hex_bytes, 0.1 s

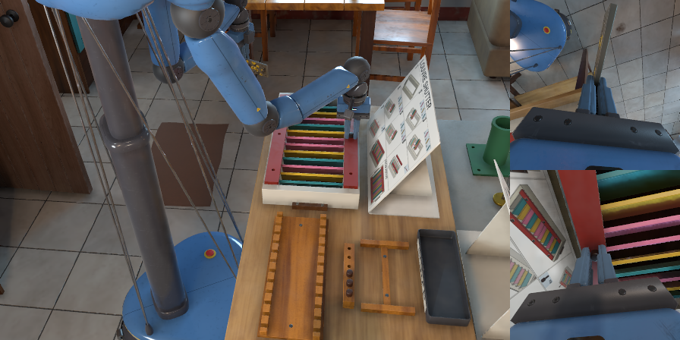R 237 1036 1320, 0 100 0, -99 0 13, 14. L -93 973 1688, 4 100 4, 59 -6 81, 7. Base. Camera 1118, -4 66 75, 100 6 0

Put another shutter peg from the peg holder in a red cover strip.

800800800800800800B40800800800800800800FFF800800800
